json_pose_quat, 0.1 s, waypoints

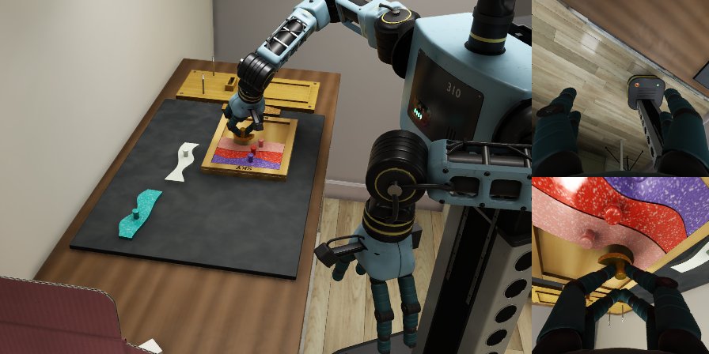R 344 -474 79, 2 -46 -89, 100 3 0, 7, tips 19 -11 131, 19 12 131, -19 6 130, -19 -5 130. L 416 318 264, 0 0 -100, 0 -100 0, 112, tips 19 66 131, 19 -66 131, -19 -66 131, -19 66 131. Base. Camera 748 773 858, -29 -76 -58, -94 34 2
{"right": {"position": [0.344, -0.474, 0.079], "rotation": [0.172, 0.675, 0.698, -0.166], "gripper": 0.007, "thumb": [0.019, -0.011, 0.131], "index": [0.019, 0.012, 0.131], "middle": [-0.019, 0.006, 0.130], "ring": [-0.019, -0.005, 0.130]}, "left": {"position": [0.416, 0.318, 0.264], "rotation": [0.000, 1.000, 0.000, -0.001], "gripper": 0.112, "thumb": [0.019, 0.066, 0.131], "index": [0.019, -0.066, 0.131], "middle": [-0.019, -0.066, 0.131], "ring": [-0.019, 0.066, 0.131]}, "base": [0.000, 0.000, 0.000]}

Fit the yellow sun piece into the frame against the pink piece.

{"right": {"position": [0.344, -0.472, 0.063], "rotation": [0.206, 0.673, 0.686, -0.184], "gripper": 0.000, "thumb": [0.019, 0.000, 0.126], "index": [0.019, -0.008, 0.122], "middle": [-0.019, -0.009, 0.122], "ring": [-0.019, 0.009, 0.122]}, "left": {"position": [0.416, 0.317, 0.264]}}
